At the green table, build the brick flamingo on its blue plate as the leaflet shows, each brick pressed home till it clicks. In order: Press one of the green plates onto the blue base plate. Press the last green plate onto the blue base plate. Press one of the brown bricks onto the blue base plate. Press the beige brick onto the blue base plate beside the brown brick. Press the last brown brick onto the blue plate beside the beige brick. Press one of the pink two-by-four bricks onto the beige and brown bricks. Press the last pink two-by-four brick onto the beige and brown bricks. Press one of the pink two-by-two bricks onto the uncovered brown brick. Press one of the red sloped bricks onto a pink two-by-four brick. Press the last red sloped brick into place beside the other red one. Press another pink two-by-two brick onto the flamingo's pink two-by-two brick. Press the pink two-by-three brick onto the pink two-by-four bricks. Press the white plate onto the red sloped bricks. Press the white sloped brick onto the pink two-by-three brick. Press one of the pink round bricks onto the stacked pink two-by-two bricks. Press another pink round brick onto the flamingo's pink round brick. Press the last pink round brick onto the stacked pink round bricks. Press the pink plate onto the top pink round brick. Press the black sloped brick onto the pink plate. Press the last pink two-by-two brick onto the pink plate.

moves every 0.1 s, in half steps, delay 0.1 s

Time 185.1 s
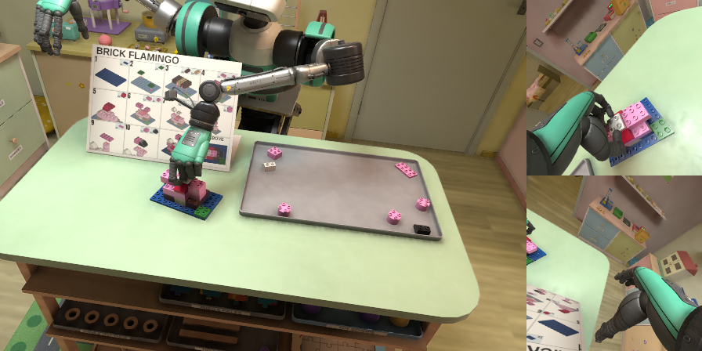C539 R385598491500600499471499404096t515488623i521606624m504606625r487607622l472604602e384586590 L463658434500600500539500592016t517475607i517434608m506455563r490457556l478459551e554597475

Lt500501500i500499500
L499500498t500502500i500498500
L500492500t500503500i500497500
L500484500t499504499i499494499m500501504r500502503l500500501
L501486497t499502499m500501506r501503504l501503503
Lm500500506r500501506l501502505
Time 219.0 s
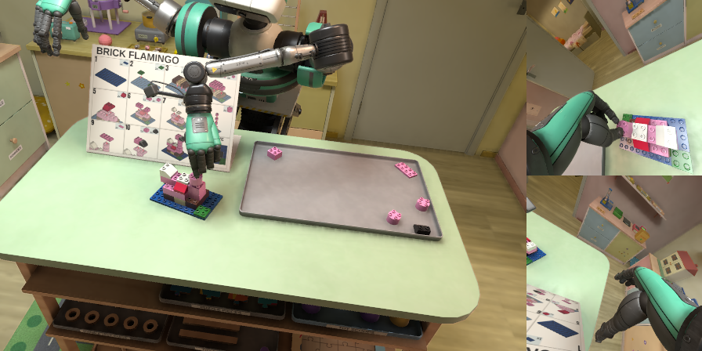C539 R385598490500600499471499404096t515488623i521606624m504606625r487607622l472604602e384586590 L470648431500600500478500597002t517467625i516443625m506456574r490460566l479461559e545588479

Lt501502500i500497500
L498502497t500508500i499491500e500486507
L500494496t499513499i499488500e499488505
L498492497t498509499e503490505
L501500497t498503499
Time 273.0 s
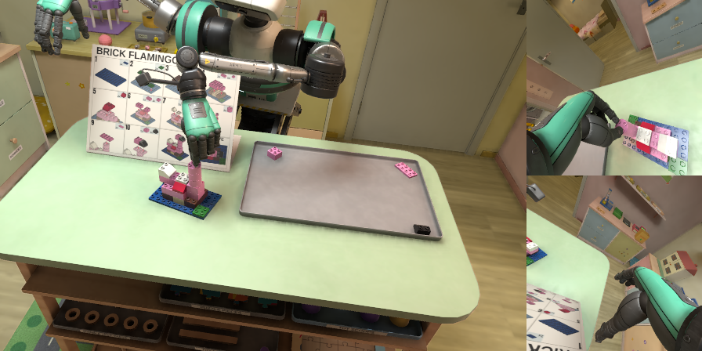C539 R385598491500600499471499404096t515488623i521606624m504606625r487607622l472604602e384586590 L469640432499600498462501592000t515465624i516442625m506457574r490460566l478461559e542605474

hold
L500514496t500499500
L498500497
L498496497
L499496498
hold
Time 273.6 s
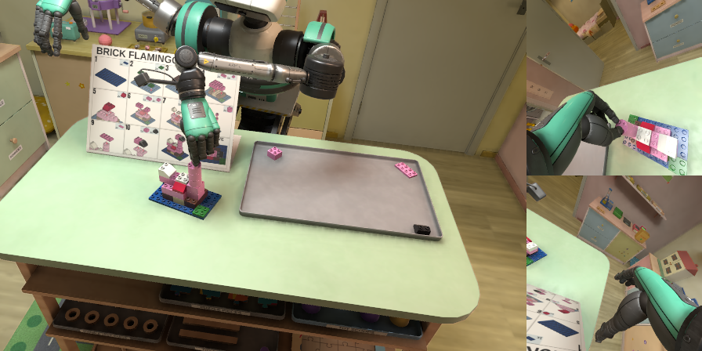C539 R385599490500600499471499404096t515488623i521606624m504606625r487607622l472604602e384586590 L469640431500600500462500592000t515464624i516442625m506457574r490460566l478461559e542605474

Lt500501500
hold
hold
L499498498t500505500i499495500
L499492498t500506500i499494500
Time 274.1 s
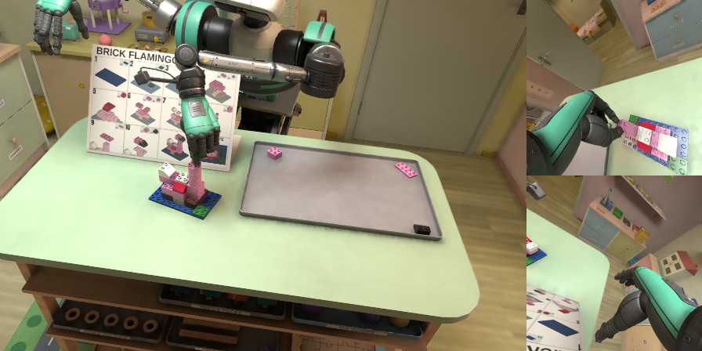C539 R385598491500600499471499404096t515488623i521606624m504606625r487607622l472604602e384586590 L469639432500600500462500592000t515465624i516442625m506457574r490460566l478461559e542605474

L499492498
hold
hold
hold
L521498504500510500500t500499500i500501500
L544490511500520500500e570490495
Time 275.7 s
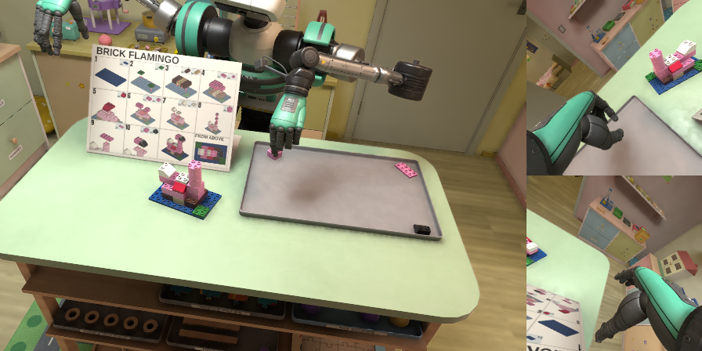C539 R385598490500600499471499404096t515488623i521606624m504606625r487607622l472604602e384586590 L524642449500600499538501592007t515469624i516438625m506457574r490460566l478461559e614616504

L618544533503536498500
L618546533503534498500
L617544532502532499500
L618544533502532499500e518522627
L618542533502530499500
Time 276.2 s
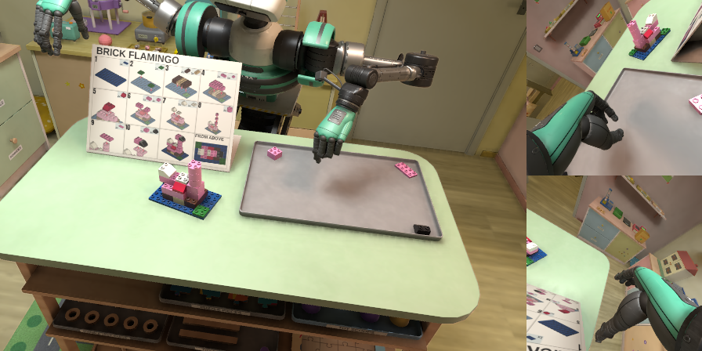C539 R385598490500600499471499404096t515488623i521606624m504606625r487607622l472604602e384586590 L552652457500600500562500578007t515469624i516438625m506457574r490460566l478461559e626619533

L618538533502528499500
L621532534502526499500
L621526534502524499500
L623518533502522499500e489520556
L623512533502522499500e491518538
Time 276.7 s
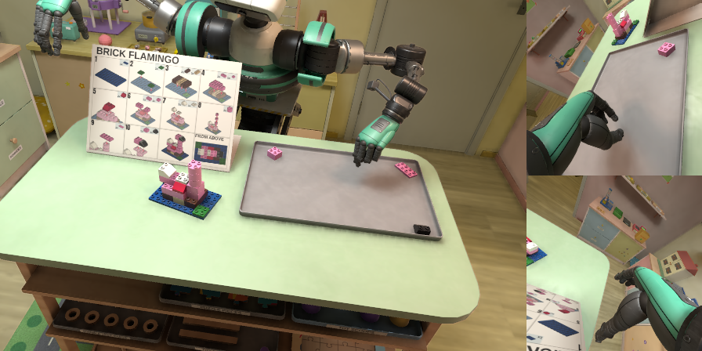C539 R385598490500600499471499404096t515488623i521606624m504606625r487607622l472604602e384586590 L586661467499600500580501560007t515469624i516438625m506457574r490460566l478461559e625625560

L621506534502520499500e492516526
L616504533502516499500
L595510526501510497500
L569516517501508497500
L535514507
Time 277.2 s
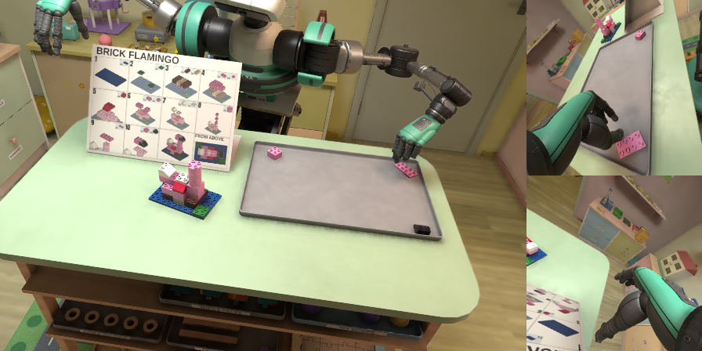C539 R385598490500600499471499404096t515488623i521606624m504606625r487607622l472604602e384586590 L614662476499600499587501549007t515469624i516438625m506457574r490460566l478461559e623627565

L512508500
hold
hold
hold
L503506498
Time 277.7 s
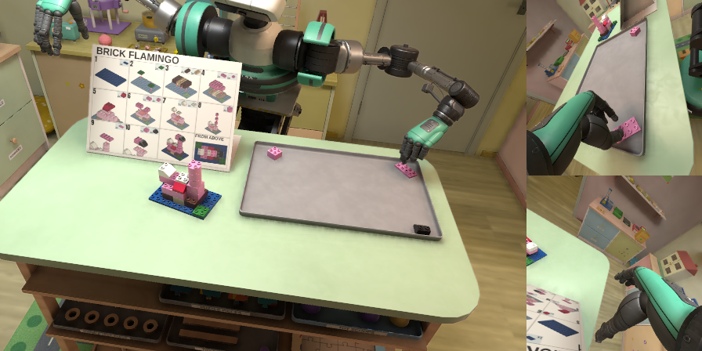C539 R385598490500600499471499404096t515488623i521606624m504606625r487607622l472604602e384586590 L617664477500600500588500548007t515469624i516438625m506457574r490460566l478461559e624627564

L506510499500498500500
L506518499
L502526499
L499528498
L499526498
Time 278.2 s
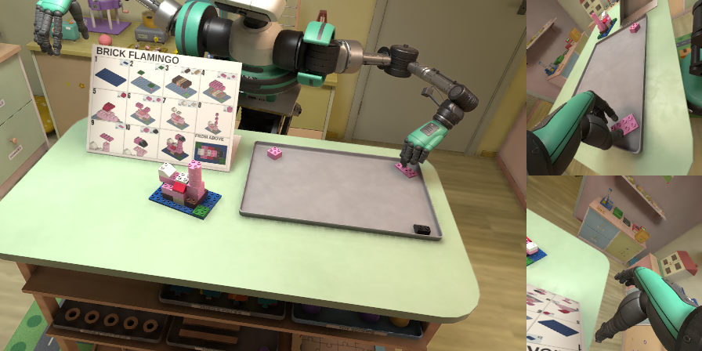C539 R385598490500600499471499404096t515488623i521606624m504606625r487607622l472604602e384586590 L618667477500600500587500549007t515469624i516438625m506457574r490460566l478461559e623627565

L501518497
hold
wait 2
L499504498
L497506499
L492506498
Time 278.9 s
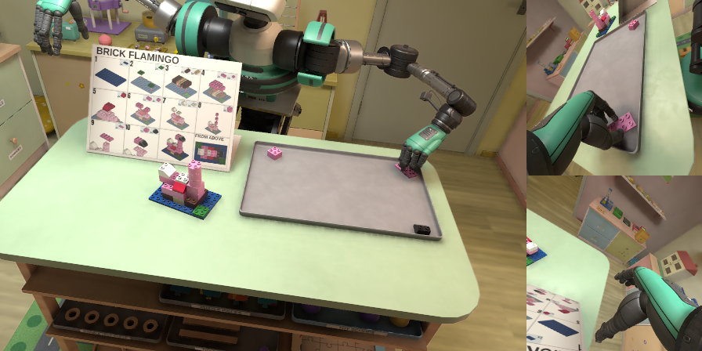C539 R385598490500600499471499404096t515488623i521606624m504606625r487607622l472604602e384586590 L618670477500600500587500549007t515469624i516438625m506457574r490460566l478461559e623628565

L485504498
L481504495
L479502496
L479502496
L482504497
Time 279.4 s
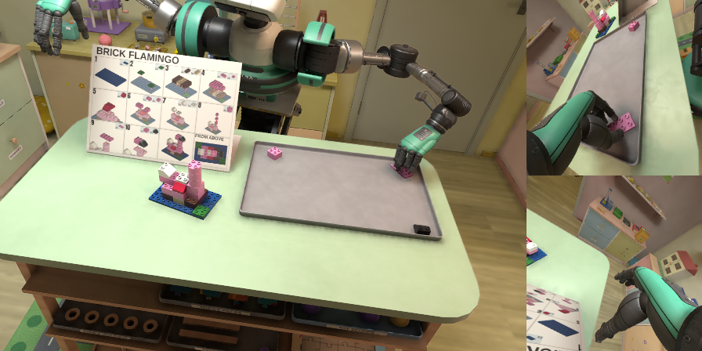C539 R385598490500600499471499404096t515488623i521606624m504606625r487607622l472604602e384586590 L613670476500600500587500549007t515469624i516438625m506457574r490460566l478461559e623627566

L489504497e498508501
L496500498
L499490498
L499478498
L499472498
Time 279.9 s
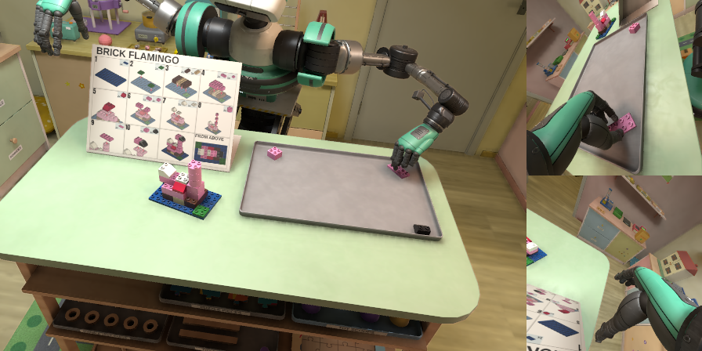C539 R385598490500600499471499404096t515488623i521606624m504606625r487607622l472604602e384586590 L612668476500600500587500549007t515469624i516438625m506457574r490460566l478461559e623628566

L499472498
L501482497
hold
hold
L499504498
hold
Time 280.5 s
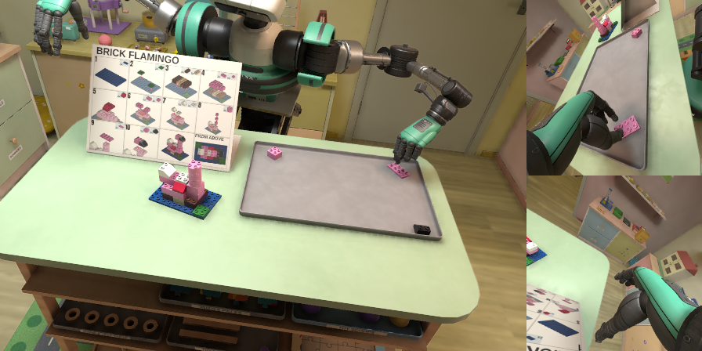C539 R385598490500600499471499404096t515488623i521606624m504606625r487607622l472604602e384586590 L612664476500600500587500549007t515469624i516438625m506457574r490460566l478461559e623627565

Lt500504501i499493502
Lt500517503i499479503
Lt500529501i499474501
Lt501533498i500469497
Lt501523497i501481497
Lt500515497i501486497
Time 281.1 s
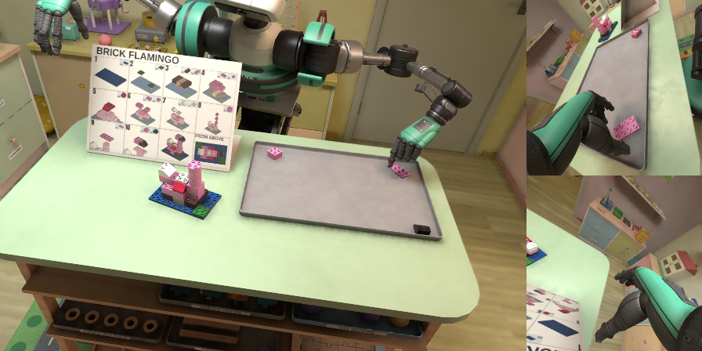C539 R385598490500600499471499404096t515488623i521606624m504606625r487607622l472604602e384586590 L612664476500600500587500549061t516505625i515401626m506457574r490460566l478461559e623627565

hold
Li500496499
Lt500495501i500505501
L499504498t500489501i500511501
L499506498t500487501i500512501
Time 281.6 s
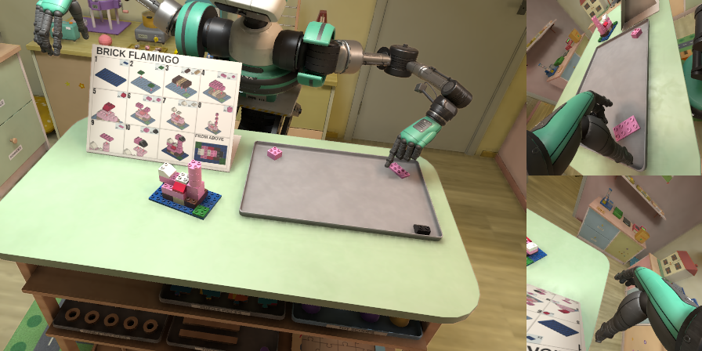C539 R385598490500600499471499404096t515488623i521606624m504606625r487607622l472604602e384586590 L612664476500600500587500549062t515506624i515402626m506457574r490460566l478461559e623627565

L501508497t500490498i500509498
Lt500490492i500510489
Lt500488484i500512482
Lt501490485i501510485
Lt500496492i500503493
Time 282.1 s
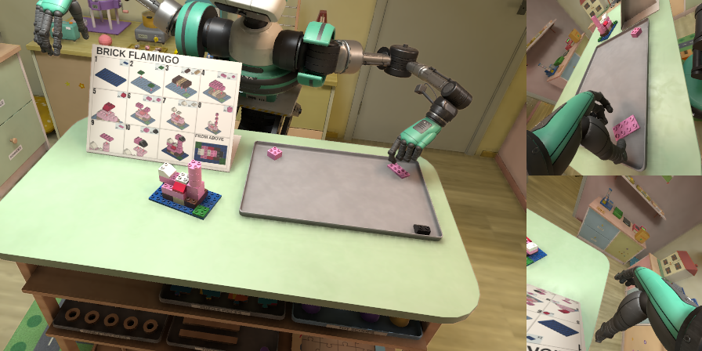C539 R385598490500600499471499404096t515488623i521606624m504606625r487607622l472604602e384586590 L612664476500600500587500549032t516486610i516422609m506457574r490460566l478461559e623627565

Li500499500
Lt500496498i500503499m501500499r500500498
Lt500500499i500499500m501500500r500500499
Lt500497499i500503499m500500499
Lt500500499i500499500m500500501r500500501
Li500501500
L501504497
L501516497
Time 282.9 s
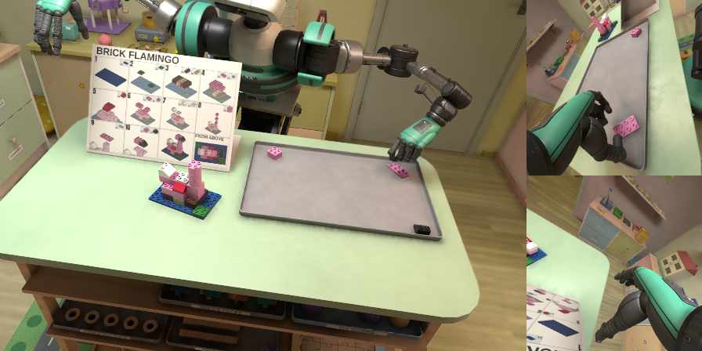C539 R385598490500600499471499404096t515488623i521606624m504606625r487607622l472604602e384586590 L612664476500600500587500549028t516483606i516424608m506457575r490460566l478461559e623627565

L499530498
L500528500i500499500
L502516499
L501508497
hold
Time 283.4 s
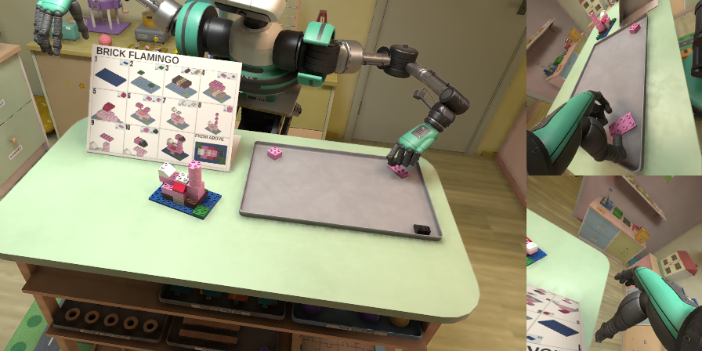C539 R385598490500600499471499404096t515488623i521606624m504606625r487607622l472604602e384586590 L612669476500600500587500549028t516483606i516423608m506457575r490460566l478461559e623628565

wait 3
L499506498
L499510498
L499520498
L499530498
L499534498
